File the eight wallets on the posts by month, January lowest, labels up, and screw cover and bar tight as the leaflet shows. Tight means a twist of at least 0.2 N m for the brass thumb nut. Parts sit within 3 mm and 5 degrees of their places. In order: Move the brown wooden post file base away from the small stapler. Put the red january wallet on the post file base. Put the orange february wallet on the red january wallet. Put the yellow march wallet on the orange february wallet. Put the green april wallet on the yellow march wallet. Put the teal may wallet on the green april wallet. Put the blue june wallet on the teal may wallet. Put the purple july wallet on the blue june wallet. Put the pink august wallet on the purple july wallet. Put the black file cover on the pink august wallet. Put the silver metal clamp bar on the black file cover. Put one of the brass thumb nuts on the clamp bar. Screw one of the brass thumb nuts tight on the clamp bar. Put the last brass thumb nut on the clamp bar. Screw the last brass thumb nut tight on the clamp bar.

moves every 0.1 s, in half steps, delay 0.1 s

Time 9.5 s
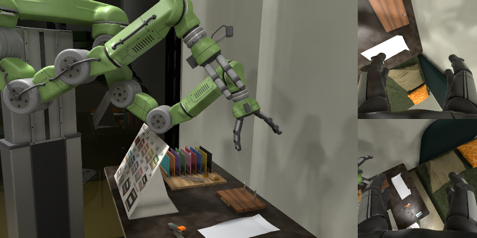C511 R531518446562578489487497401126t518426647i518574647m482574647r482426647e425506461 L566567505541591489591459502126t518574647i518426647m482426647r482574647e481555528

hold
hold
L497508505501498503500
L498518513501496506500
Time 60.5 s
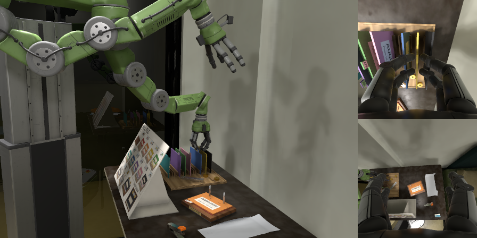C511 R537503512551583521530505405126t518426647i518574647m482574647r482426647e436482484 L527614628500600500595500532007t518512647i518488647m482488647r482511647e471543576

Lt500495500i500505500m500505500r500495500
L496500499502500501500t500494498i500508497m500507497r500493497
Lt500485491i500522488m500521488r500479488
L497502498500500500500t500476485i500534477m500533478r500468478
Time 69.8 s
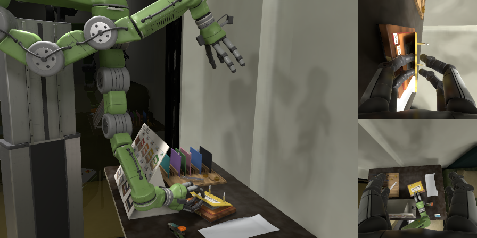C511 R537503512551583521530505405126t518426647i518574647m482574647r482426647e436482484 L518629517576528558523404516008t518512646i518487646m482488646r482511645e437563532

L502500504475494529500
L501500503471492536500
L497500498471494536500
L485496490474496531500
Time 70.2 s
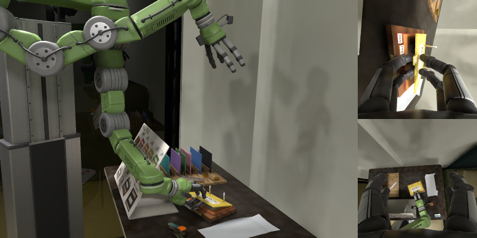C511 R537503512551583521530505405126t518426647i518574647m482574647r482426647e436482484 L518630518565553555541415533008t518512646i518488646m482488646r482511645e434563538

L478490482479498524500
L478474480484500520500
L488458482485502519500
L516436491486506517500
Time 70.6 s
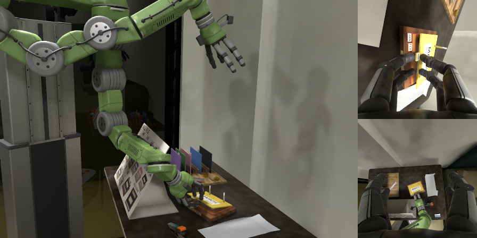C511 R537503512551583521530505405126t518426647i518574647m482574647r482426647e436482484 L514628515552572545556431546008t518512646i518487646m482488646r482511645e431563541

L542422502489510516500t500501501i500499501m500499501r500501501
L555422523489514516500r500502501
L555430547488518521500
L535444580486520527500t500501500m500499500
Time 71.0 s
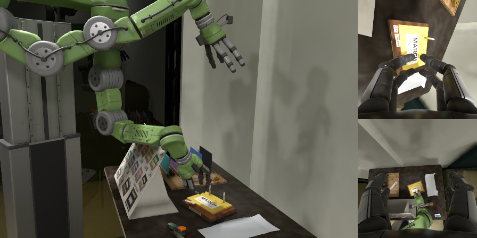C511 R537503512551583521530505405126t518426647i518574647m482574647r482426647e436482484 L522614515545583533567444548010t518513647i518487647m482487647r482512646e432562540

L516456603483520532500
L504466622481522535500
L495472628482522536500t500499500i500501500m500502500
L486480626487516530500m500501500r500499500e548494508
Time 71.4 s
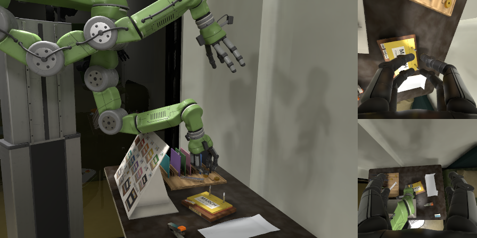C511 R537503512551583521530505405126t518426647i518574647m482574647r482426647e436482484 L526605535528595515585468543011t518513647i518486647m482487647r482513646e434560540

L477486625490512525500e541496514
L466496624495508518500e525494517
L458500621498504513500e512494518
L452504622500502510500e512496521
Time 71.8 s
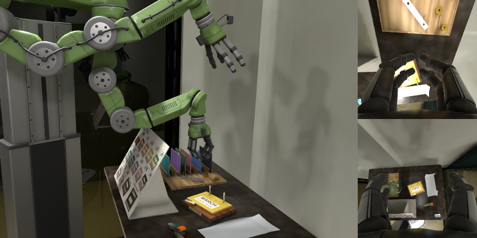C511 R538503512551583521530505405126t518426647i518574647m482574647r482426647e436482484 L522602562512599504593488535009t518512647i518487647m482488647r482512646e441559542

L452504622502502508500
L452504622502504508500
L453504621500502510500
L455508619500502510500
